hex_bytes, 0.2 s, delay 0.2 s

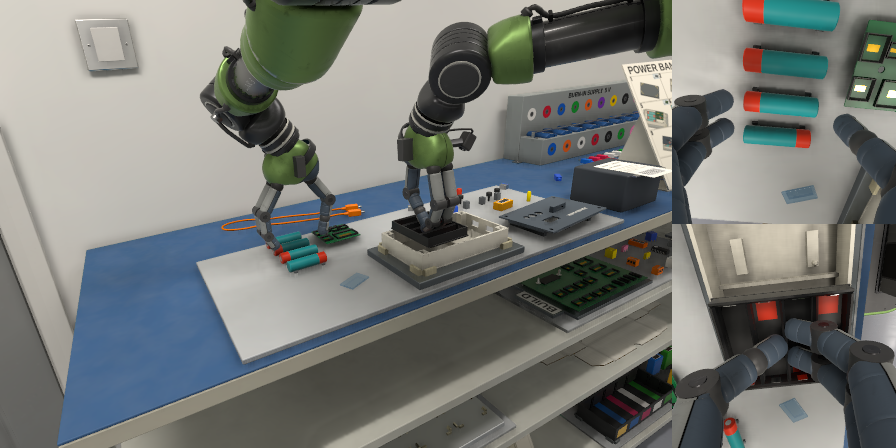R 127 234 596, 3 100 -4, 46 -5 -89, 0, tips 0 -6 144, 12 9 146, -12 9 146. L -81 252 628, -1 100 -1, 88 1 47, 73, tips 0 46 145, 12 -44 147, -12 -45 147. Base. Camera 308, -3 36 93, 100 7 0

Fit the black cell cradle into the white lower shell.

7F4801836800800800FFF800800800800800800800800800800800800800800800690800800800800800800800800800800800800
